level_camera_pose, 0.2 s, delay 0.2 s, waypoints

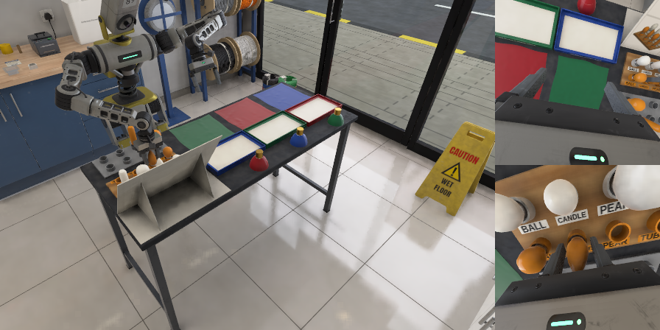R -423 912 1127, 0 100 0, -75 0 -66, 47. L -183 702 1436, 31 88 -37, -75 0 -66, 110. Base. Camera 967, 0 64 77, 100 0 0
R394728532500600500425500434047 L454675609531588463425500434110 B500500500

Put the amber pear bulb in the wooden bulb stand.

R394726532500600500425500433049 L454675609531588464425499434110
